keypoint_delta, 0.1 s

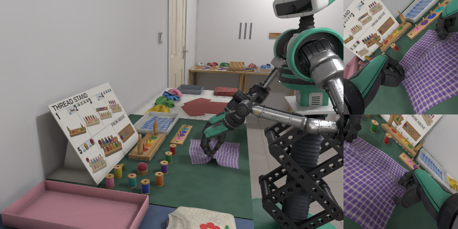R 205 481 1162, -2 100 -4, -100 -2 8, 42, tips 16 19 124, 21 74 125, 4 77 125, -12 75 122, -27 77 109. L 164 451 966, 1 100 4, 93 1 -36, 0, tips 16 -45 122, 21 -59 125, 4 -57 124, -12 -54 122, -28 -56 109. Base. Camera 496, 0 30 95, 100 -1 0

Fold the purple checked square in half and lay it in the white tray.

R497501500488501502510501500t500507499i500496500m500496500r500495500l500494500 L500500500t501491496i499509497m500502499r500500500l500500500 B500500500
